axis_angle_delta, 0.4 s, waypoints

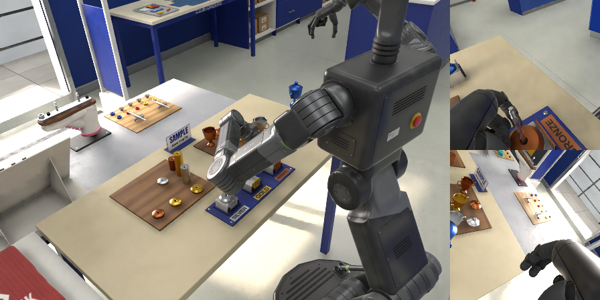R 519 -398 376, 1 0 -100, 71 71 0, 69, tips 15 5 124, 23 89 126, 7 88 126, -10 40 66, -21 39 60. L 334 63 50, -43 0 -91, 0 100 0, 25, tips 16 -19 107, 17 -75 108, 6 -45 63, -10 -42 56, -22 -42 51. Base. Camera -518 865 926, 67 -47 -58, -60 -80 -6

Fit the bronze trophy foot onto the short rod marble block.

right position: 0.0 0.0 0.0; gripper: 6.9; thumb: 0.0 0.0 0.0; index: 0.0 0.0 0.0; middle: 0.0 0.0 0.0; ring: 0.0 0.0 0.0; little: 0.0 0.0 0.0
left position: 0.0 0.0 -0.8; rotation: 0.00 -1.00 0.09 0.2; gripper: 2.8; thumb: -0.1 0.2 0.0; index: 0.0 -0.3 0.0; middle: 0.0 0.0 0.1; ring: 0.0 0.0 0.0; little: 0.0 0.0 0.0
base: 0.0 0.0 0.0
